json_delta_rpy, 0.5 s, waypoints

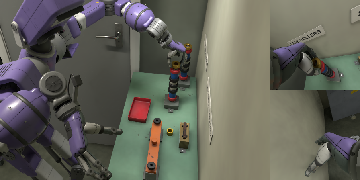R 397 -376 1258, 85 7 -52, -7 -97 -25, 96, tips 15 -12 123, 21 106 124, 4 106 125, -13 107 122. L 545 342 1038, -1 0 -100, -91 -42 1, 36, tips 16 -20 124, 24 -71 125, 6 -71 125, -10 -40 60. Base. Camera 519 -823 1852, -11 75 -65, 99 15 0

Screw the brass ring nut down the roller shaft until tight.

{"right": {"position": {"x": 0.0, "y": 0.3, "z": -0.1}, "rotation": {"roll": 0.0, "pitch": 0.0, "yaw": -0.1}}, "left": {"position": {"x": -0.2, "y": 0.6, "z": 0.1}, "rotation": {"roll": -0.1, "pitch": -0.9, "yaw": -50.6}, "grip": 0.22, "thumb": {"thumb_x": -0.6, "thumb_y": -6.9, "thumb_z": -1.0}, "index": {"index_x": -0.5, "index_y": 2.7, "index_z": -0.4}, "middle": {"middle_x": 0.0, "middle_y": 2.8, "middle_z": -0.4}, "ring": {"ring_x": 0.0, "ring_y": -0.5, "ring_z": -1.7}}, "base": {"forward": -0.1, "left": 0.2, "turn_left": 0.0}}
